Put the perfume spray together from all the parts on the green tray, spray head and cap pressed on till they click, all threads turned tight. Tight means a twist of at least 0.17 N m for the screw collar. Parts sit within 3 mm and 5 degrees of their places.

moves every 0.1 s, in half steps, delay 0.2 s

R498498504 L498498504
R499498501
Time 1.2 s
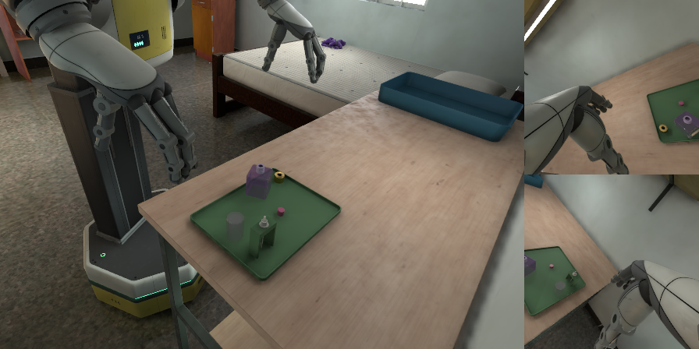C536 R465558332500600500594500465104t509490633i525612635m507613635r489613631e366463358 L519560429500600500406500535104t509510633i525388635m506387635r489387631e528493517

R500498494497498500500e499512487 L499498501
R504498483494496500500e493528474
R507500469494492500500e488546460
R513504461493490501500e488562449
R517510460491484502500e490578439
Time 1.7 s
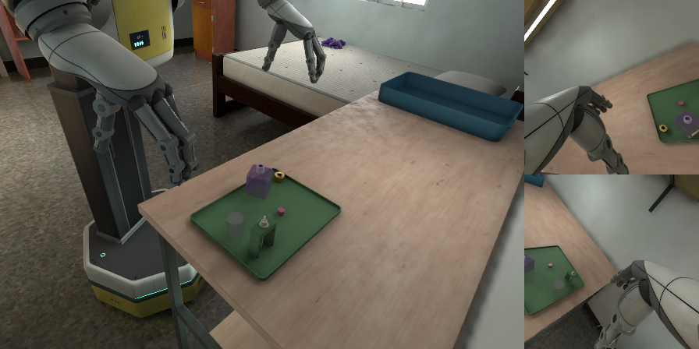C536 R465558330500600498594499466104t509490633i525612635m507613635r489613631e365465356 L519560429500600500406500535104t509510633i525388635m506387635r489387631e528493517

R521516461491478505500e496594430
R530524470495472507500e509606427
R539532483498464510500e524616426
R550536501501456510500e543622428
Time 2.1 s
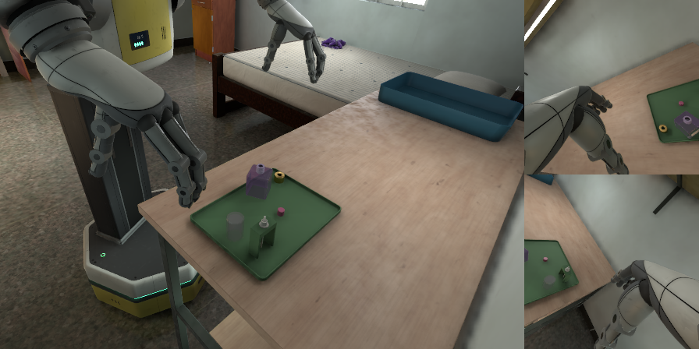C536 R469561321499600493597500477104t509490633i525612635m507613635r489613631e363479345 L519560429500600500406500535104t509510633i525388635m506387635r489387631e528493517

R560536521502448509500e562622435
R566534540504440507500e577616445
R572528558507432505500e593608456
R571518571508430500500e600592468
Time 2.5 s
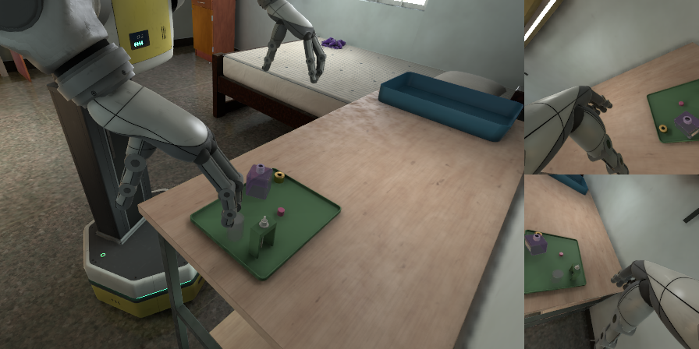C536 R479568320494600494600507507104t509490633i525612635m507613635r489613631e370503331 L519560429500600500406500535104t509510633i525388635m506387635r489387631e528493517

R566510578509432498500e600580479 L498498504
R559502576507436496500e598562489
R551498570507444493500e584548497
R538494560507456493500e569536502
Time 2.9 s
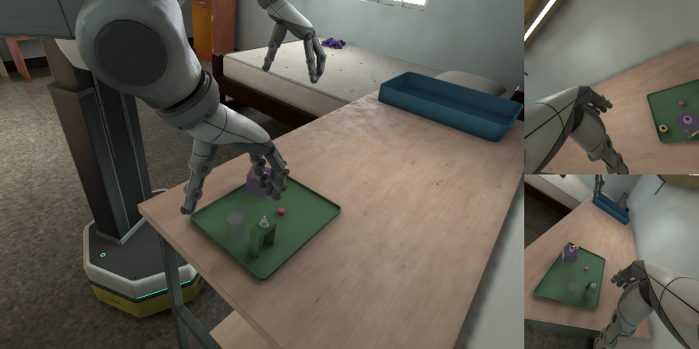C536 R494573333495600496584506554104t509490633i525612635m507613635r489613631e389522324 L520560429500600500406500535104t509510633i525388635m506387635r489387631e528492517

R525494542506470495500e551526502
R512494525503484497500
R504496510
hold
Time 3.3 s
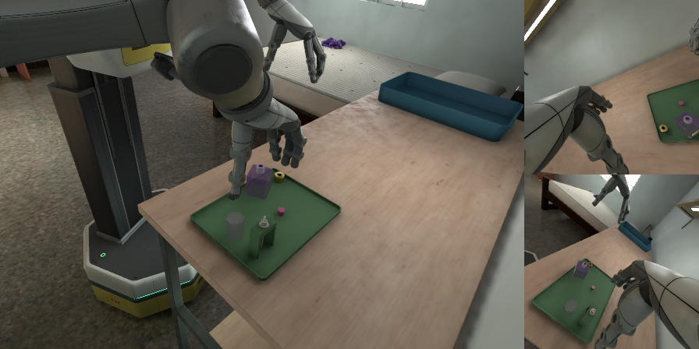C536 R503573345499600500562501579104t509490633i525612635m507613635r489613631e403529324 L520560429500600500406500535104t509510633i525388635m506387635r489387631e528492517

R497498503500500500500
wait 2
Ri498500500m499490500r500496501
Ri495500500m498463491r499475498
Ri493500500m499441467r499439478
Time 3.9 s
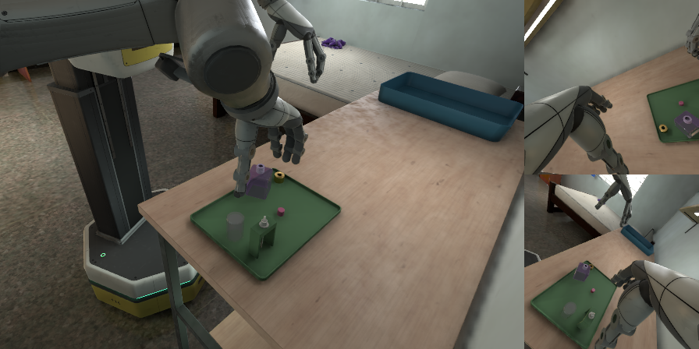C536 R503573346500600500560500580104t509490633i525612635m507613635r489613631e404529324 L519560429500600500406500535104t509510633i525388635m506387635r489387631e528493517

Ri494500499m501450450r500437450
Rm501474460r502462445
Rr502490463
Rm501498493r501501488
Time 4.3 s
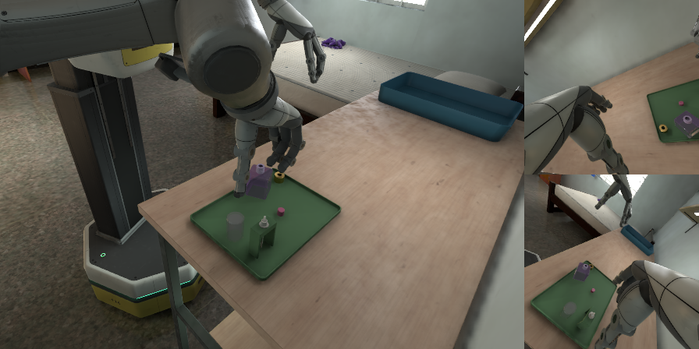C536 R503573346500600500560500580076t509490633i518611635m505554604r488553609e404529324 L519560429500600500406500535104t509510633i525388635m506387635r489387631e528493517

Rm501499495r500500496
R500500503500496500500t501504501i499500500 L500502503496500501500t500498501i500502501m500502500r500503500
R501508504500488500500t501508501i499497500m500500498 L503516506484502506500t501494501i500506501m500506500r500506500
R503516506499480499500t502510501i500494500 L509534510471504513500t501491500i500509500m500509500r500509500
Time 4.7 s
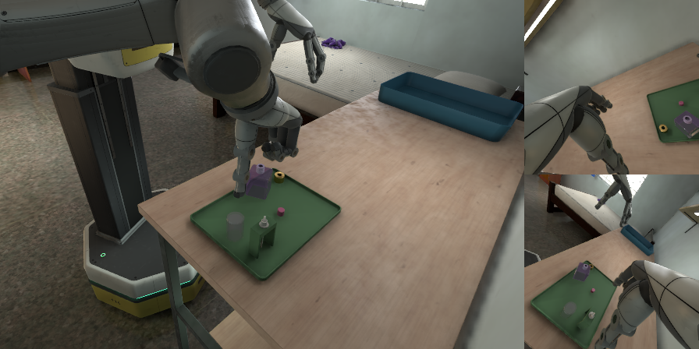C536 R503573346500600500560500580071t509490633i517608636m507547582r489544573e404529324 L519560429500600500406500535104t509510633i525388635m506387635r489387631e528493517

R507524507499472499500t502510500i500491500 L515554516455504519500t501495500i500508499m500505500r500505500
R508530509500466500500t501509499i500491499 L518568519444504524500t501497500m500505500r500505500
R508534509500466500500t502509500i500491500 L518574519436506528500t500497500i500499499m500504500r500504500
R505536506500466500500t502510500i500491500 L516576518435506530500t500498500i500501500m500501500r500503500
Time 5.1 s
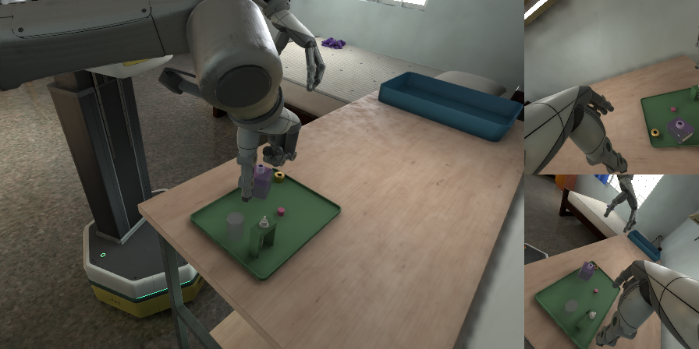C536 R504576346501600500548500587057t510501634i516601636m507547580r489543572e408533324 L521567429492598482407499537089t510502634i525398636m506395635r489395631e532502529

R504536504499466501500t502510500i500490500 L515578516434506528500t500492501i500505501m500501500
R505536506499466501500t502510500i500490500 L515578516434506528500t500499500i500501500m500501500
R505536506499466499500t502510500i500490500 L515574516436506528500
R505534506499466499500t501508500i500490500 L514564515442504526500
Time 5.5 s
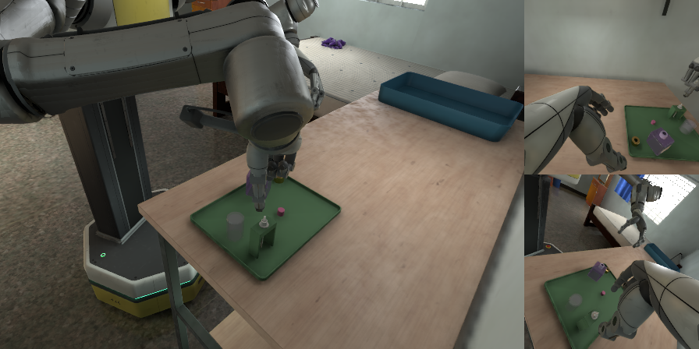C536 R506584347500600500525499597039t512513634i516589636m507547580r489543572e416539326 L524581430472577443409498542083t511498634i525400635m506398635r489398631e532529554

R504530504500466500500t501507500i500494499 L509548510455502519500
R503526503500466500500i500496499 L504532507470502514500t500501500
R500520503499470501500t500509498i501485497m500500499r500500498e538506514 L501514504484500506500
R499512501499478501500t500499500i500499500m500500501r501500500 L499504501
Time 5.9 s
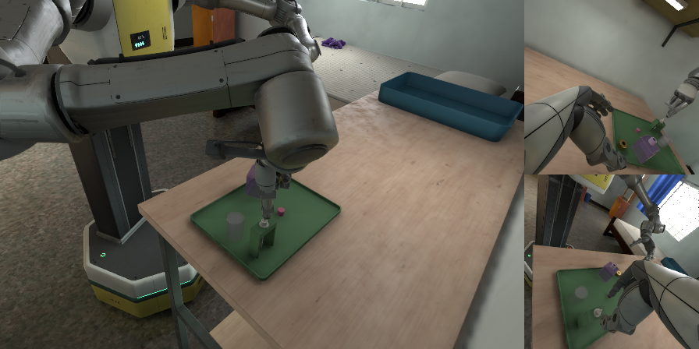C536 R507591348501600500501500600022t514523634i516577636m507547580r489543572e424544329 L526593431459544420411500546083t511498634i525400635m506399635r489398631e524552567

R499504501499488499500t500500501i500500501m500500501
Rt500506499i500497499m500501500r500500501
Rt500499500i500502500
Rt500500501
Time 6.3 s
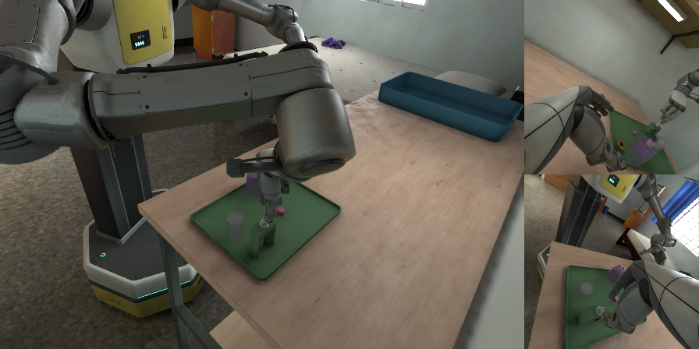C536 R507595348500600500484500599017t515526634i517572635m507547580r490543571e429545330 L526595432457537418411500546084t510499634i525400635m506399635r489398631e522557568

Rt499498501i499504501m500500501
hold
hold
hold
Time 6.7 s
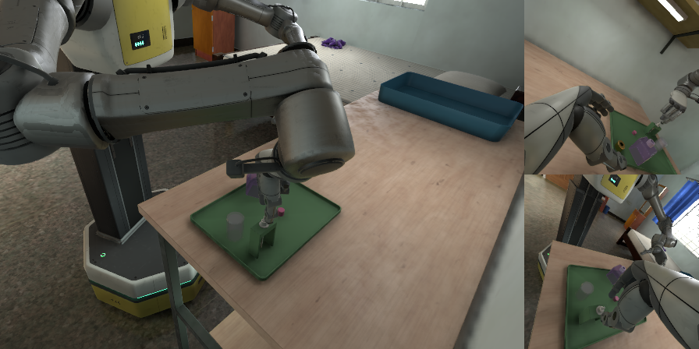C536 R507595348501600500484500599016t515528634i516573635m507547580r489543571e429545330 L526595431457537418411500546084t510499634i525400635m506399635r489398631e522557568

R497496503 L497496503
R496496504 L496496504
hold
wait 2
R500512500500500503500t501503500i500499500
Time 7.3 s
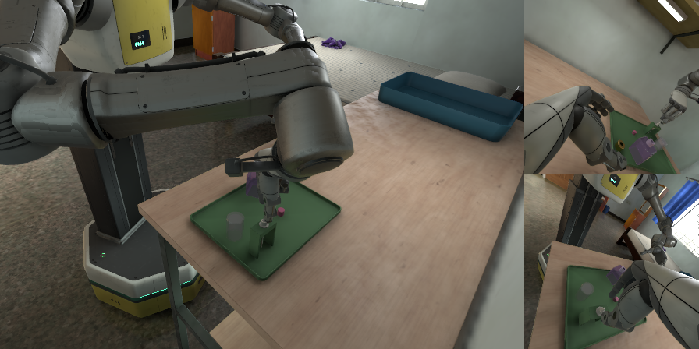C536 R507595348501600500484500599016t515528634i516573635m507547580r489543571e428545330 L526595432457537418411500546084t510499634i525400635m506399635r489398631e522557569

R499524499t501506500i500496500
R500528500
R499522501t501505500i500496500
R497514503t500504500i500496500
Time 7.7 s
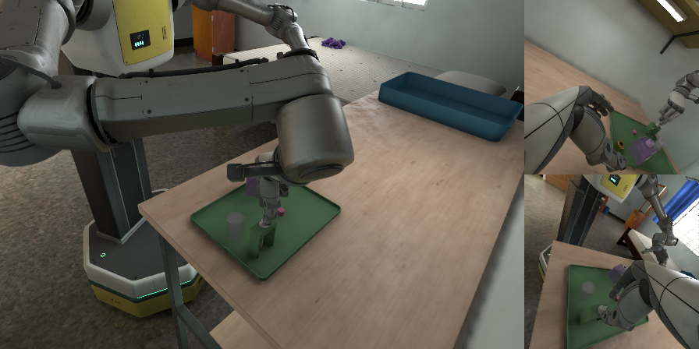C536 R507596348500600500484500599014t515530634i516573635m507547580r489543571e429546331 L526595432457537418411500546084t510499634i525400635m506399635r489398631e522557569

R497508503t501504500i501496500
R499504501t501504500i501496500
Rt501504500i501496500
Rt500499500i500496500
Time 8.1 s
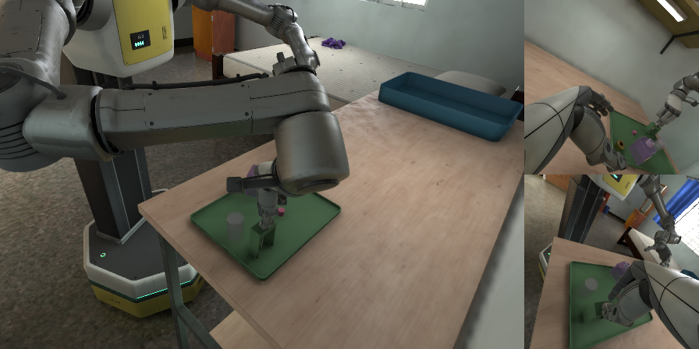C536 R507601348499600500484500599005t516537634i517567635m507547581r489543571e429548331 L526595432457537418411500546084t510499634i525400635m506399635r489398631e522557569

Ri500496500
Ri500496500
R500496503i500495500
R499488501t500502500i500499500
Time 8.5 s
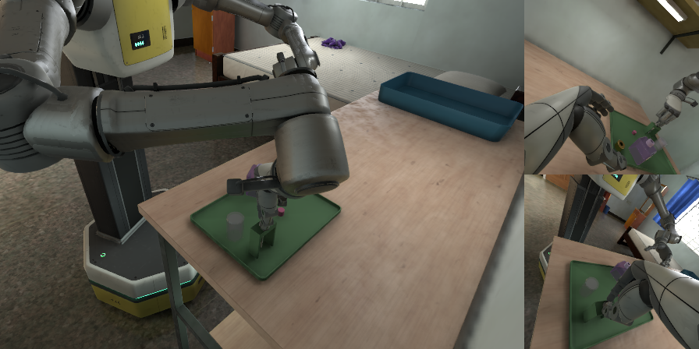C536 R507602348500600500484500599002t516537634i517563635m507547581r489543571e429548331 L526595432457537418411500546084t510499634i525400635m506399635r489398631e522557569

R499478501t501507498i501496498m500500499r500500499
R499458501t501510497i501494497m500500496r500500497
R498438504t501507498i501495498
R497424503t500506498i501493498m500500497r500500497
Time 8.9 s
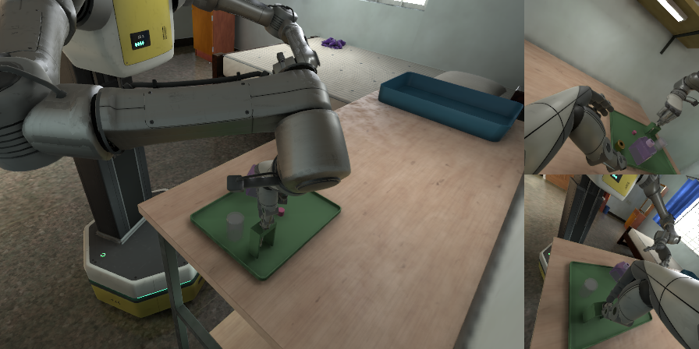C536 R507600348499600500484500599001t516537635i517561636m507548580r489543571e429547331 L526595432457537418411500546084t510499634i525400635m506399635r489398631e522557569

R497422506500498500500t500506499m500500497r500500497
R499430523500490500500i501492498m500500497r500500497
R498446545500482500500t500507498m500500497r500500497e524474505
R497466571501474501500t500509497m500500497r500501497
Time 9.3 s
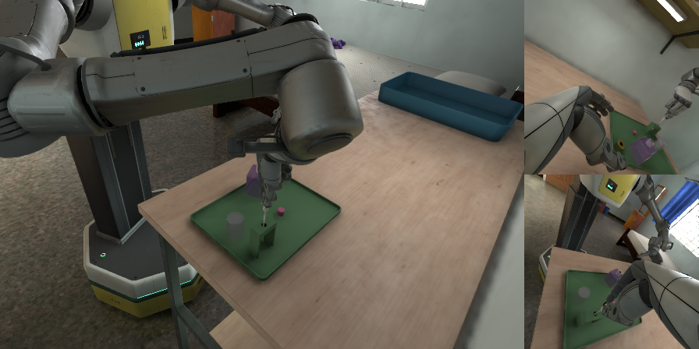C536 R507586348500600500484500599000t517538634i517561635m507548576r489543567e429541330 L526595432457537418411500546084t510499634i525400635m506399635r489398631e522557569

R495480583501470501500t501509497m500500497r500501497
R495494592500466500500t501510497i502491496m500500497r500501497e539498516
R495500592500466500500t501510497i502490496m500500497r500501498e543486517
R496504593501466501500t501511497i502488496m500500497r500501498
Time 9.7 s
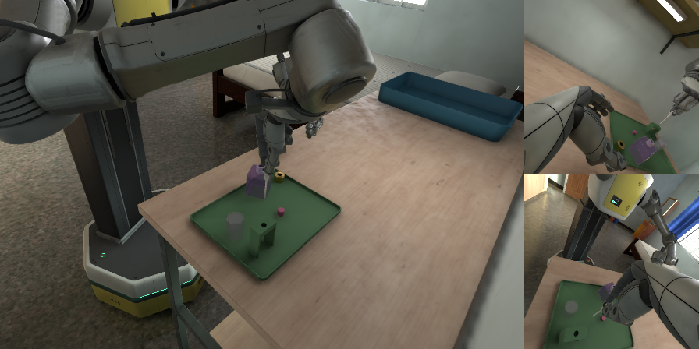C536 R507578361500600500467500594000t517538634i517561636m507548572r489544563e434538331 L526595432457537418411500546084t510499634i525400635m506399635r489398631e522557569

R496504590501466501500t501513496i502487495m500501497r500501499
R495506583501466499500t501514496r500502499e547496525
R495508572501468499500t501514496i502487495e543488523
R495506554500472500500t501514495e540490523
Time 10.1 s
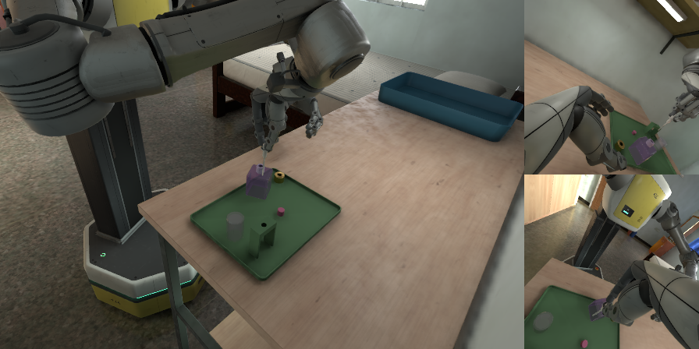C536 R506579380499600499445500583000t517538634i518560635m507548568r489545561e442537335 L526595432457537418411500546084t510499634i525400635m506399635r489398631e522557569

R496504537501476501500t501514495e530494518
R498500518t501514495e518492511
R498498507501496499500t501513496
Rt501513496
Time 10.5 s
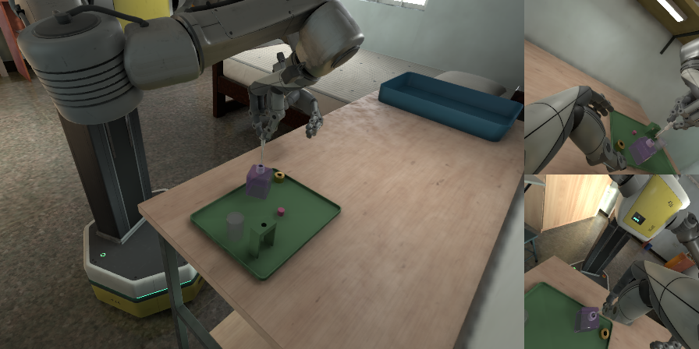C536 R506580391500600499430500571000t517539634i518560635m507549568r489547560e449535339 L526595432457537418411500546084t510499634i525400635m506399635r489398631e522557569

R497498500500500500500t501513496
Rt501514496
Rt501514496
R500502500t501514495
